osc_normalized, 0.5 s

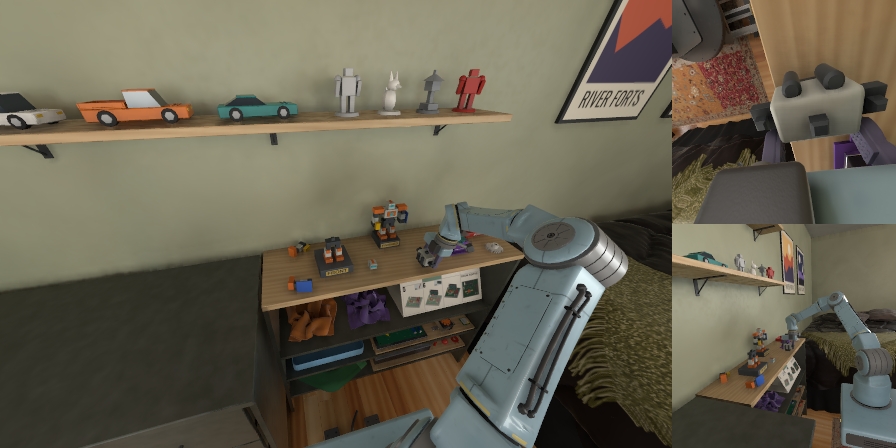R 513 -309 38, 0 16 -99, 100 -1 0, 54. Base. Camera 27 164 586, 81 -20 -55, -23 -97 0

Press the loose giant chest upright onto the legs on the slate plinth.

[0.000, 0.003, 0.043, 0.000, 0.000, 0.000, -0.27, 0.000, 0.000, 0.000]
